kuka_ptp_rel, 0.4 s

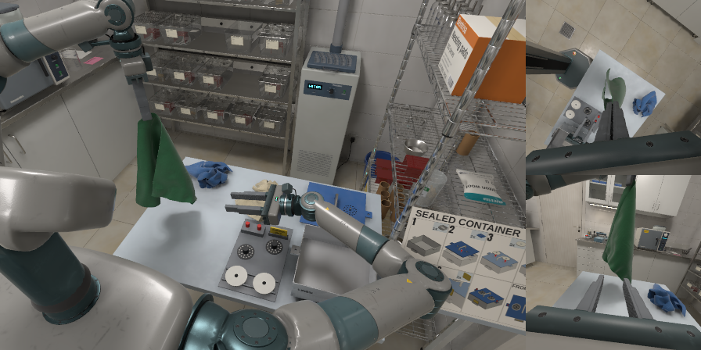R joints 63 49 -80 107 -33 35 -83, 548 -28 201, -3 98 -20, 100 3 1, 45. L joints 126 37 -95 95 121 -104 12, 553 210 478, 0 0 -100, 75 67 0, 2. Torso joints 763. Base. Camera -52 -285 912, 71 19 -68, 27 -96 2

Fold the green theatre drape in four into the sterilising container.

R: PTP_REL {A1 0.00, A2 0.02, A3 -0.02, A4 0.01, A5 0.07, A6 -0.01, A7 -0.07}
L: PTP_REL {A1 0.05, A2 -0.02, A3 -0.06, A4 0.01, A5 0.03, A6 0.04, A7 0.00}
L: GRIP(2.8)
